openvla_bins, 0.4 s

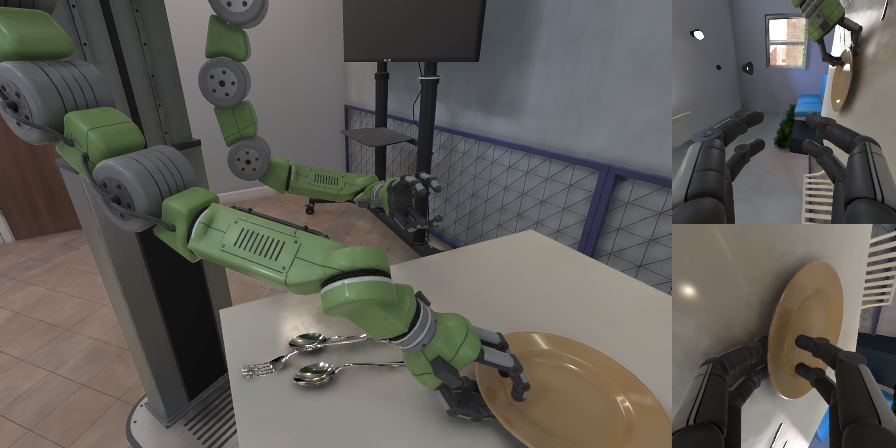R 209 216 463, 74 60 29, 67 -68 -31, 25, tips 18 -21 146, 18 21 147, -18 21 147, -18 -19 146. L 183 -37 701, 41 19 -89, 12 96 25, 46, tips 18 31 146, 18 -30 147, -18 -30 147, -18 30 147. Camera 428, -4 -90 -43

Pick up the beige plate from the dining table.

130 128 128 128 128 128 46 128 130 128 128 125 128 128 125 128 128 131 127 128 128 128 128 128 128 93 128 128 128 128 128 128 128 128 128 128 128 128
